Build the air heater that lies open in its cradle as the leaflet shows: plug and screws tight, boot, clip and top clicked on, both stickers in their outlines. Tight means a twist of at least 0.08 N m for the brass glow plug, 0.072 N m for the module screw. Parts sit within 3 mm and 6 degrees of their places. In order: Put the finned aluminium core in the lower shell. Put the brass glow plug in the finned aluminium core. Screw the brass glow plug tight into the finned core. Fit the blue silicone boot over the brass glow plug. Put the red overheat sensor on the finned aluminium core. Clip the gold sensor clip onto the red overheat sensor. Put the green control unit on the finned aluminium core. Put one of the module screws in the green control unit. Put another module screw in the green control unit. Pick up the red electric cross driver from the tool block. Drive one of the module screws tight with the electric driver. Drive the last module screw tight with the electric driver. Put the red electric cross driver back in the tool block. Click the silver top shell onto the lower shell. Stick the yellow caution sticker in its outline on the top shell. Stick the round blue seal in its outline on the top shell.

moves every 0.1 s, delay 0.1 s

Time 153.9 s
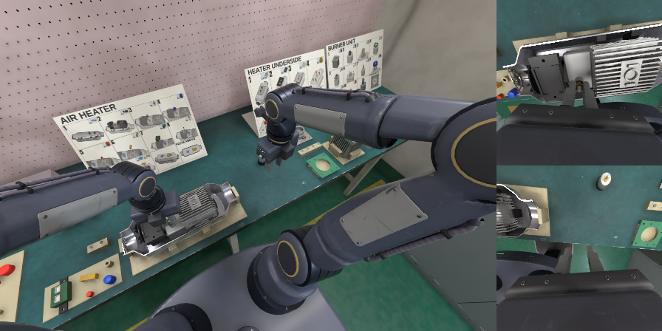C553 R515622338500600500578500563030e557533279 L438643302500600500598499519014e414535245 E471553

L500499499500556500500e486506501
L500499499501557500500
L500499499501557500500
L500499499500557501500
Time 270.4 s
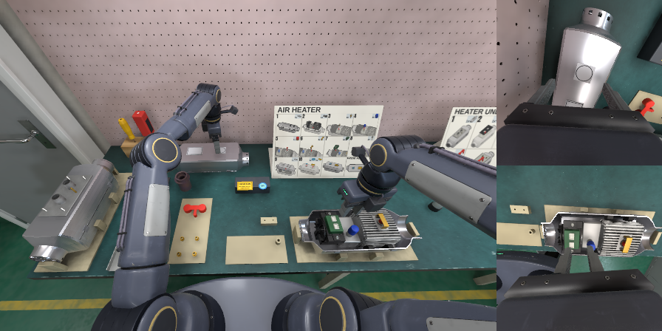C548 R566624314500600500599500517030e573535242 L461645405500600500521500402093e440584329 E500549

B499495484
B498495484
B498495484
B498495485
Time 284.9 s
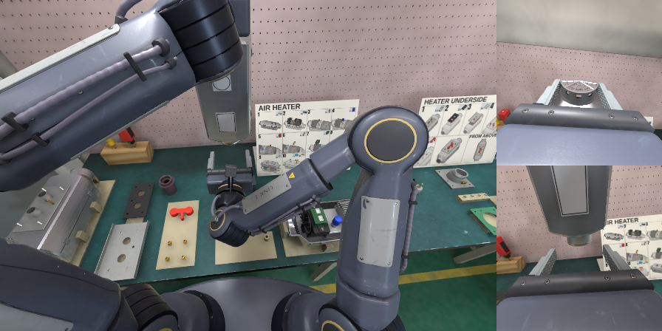C548 R482602352493507599600500507090e547550306 L480519363493508599600499507072e423534261 E500549

R499500522
R499500520
R499500518
R499500516
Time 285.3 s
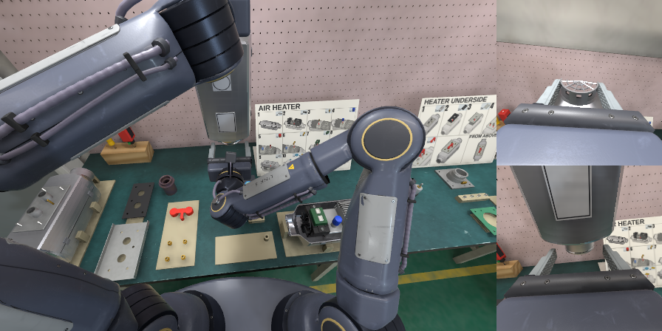C548 R481602361493507599600500507090e548552308 L480519363493508599600499507072e423534261 E500549

R499500515
R500500515
R500501513
R500500508
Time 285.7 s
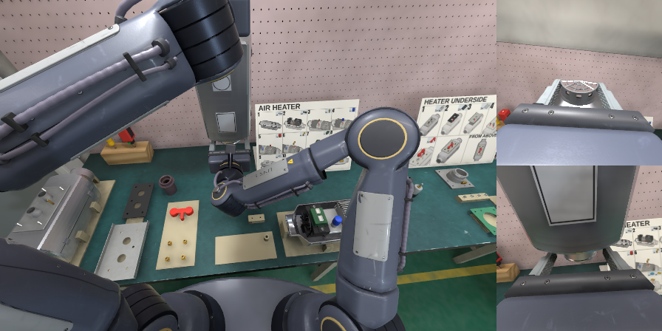C548 R481603368493507599600500507090e549553309 L480519363493508599600499507072e423534261 E500549

R499500504
hold
hold
hold
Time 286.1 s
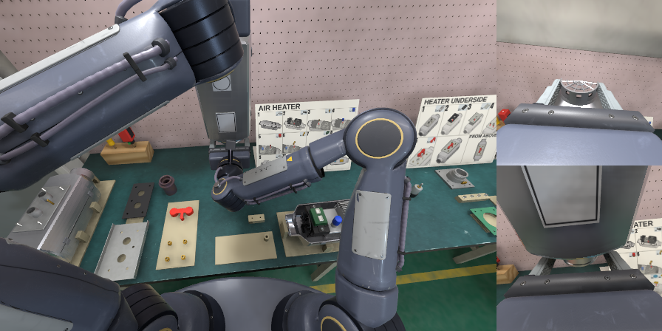C548 R480603371493507599600500508090e549554310 L480519363493508599600499507072e423534261 E500549

R501499499500500500460
R501499499500500500460
R500499499500500500460
hold
R500499499500500500460
R501499499500500500490
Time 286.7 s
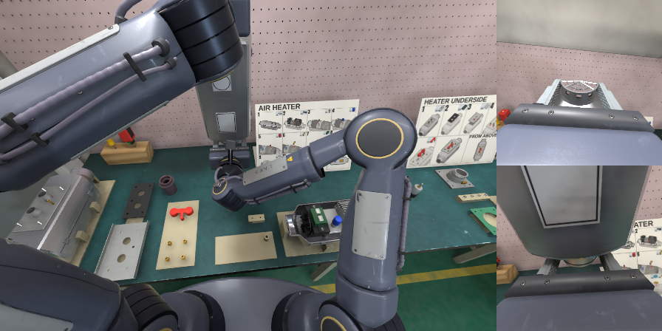C548 R480603371492507599600500508071e549554310 L480519363493508599600499507072e423534261 E500549

R501499498500500500490
R500499498500500500490
R500499499
L500499499501500501500
hold
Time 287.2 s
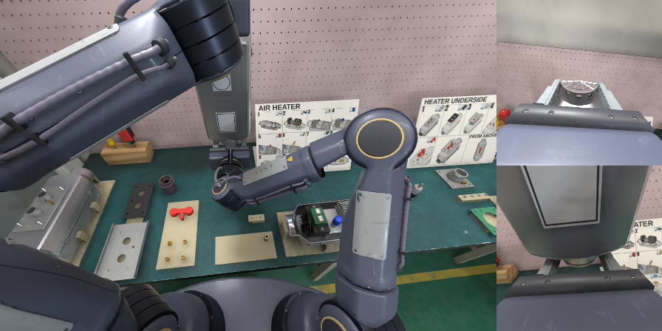C548 R480603371492507599600500508070e549554310 L480519363493508599600499507072e423534261 E500549

hold
hold
R504506484494499499500 L500505505493499499500
R507513469486499498500 L500512511486498498500
R509515461483498498500 L500516513483498498500
